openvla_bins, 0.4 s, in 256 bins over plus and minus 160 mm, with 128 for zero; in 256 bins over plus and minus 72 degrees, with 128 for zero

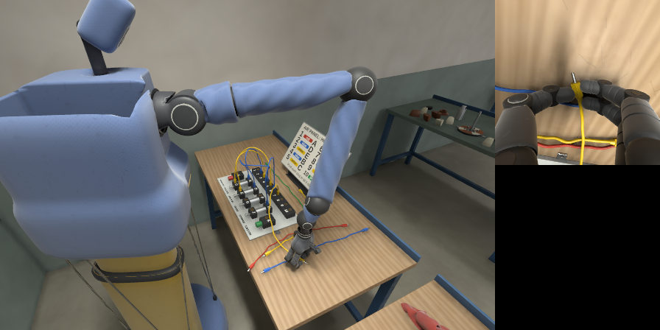R 238 432 1118, 2 83 56, -80 35 -48, 8, tips 0 -15 157, 15 12 159, -15 18 158. Base. Camera 1847, -2 -82 -57

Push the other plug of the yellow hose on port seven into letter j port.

128 121 123 128 128 128 0 128 128 128 128 128 128 128 128 128 128 128 128
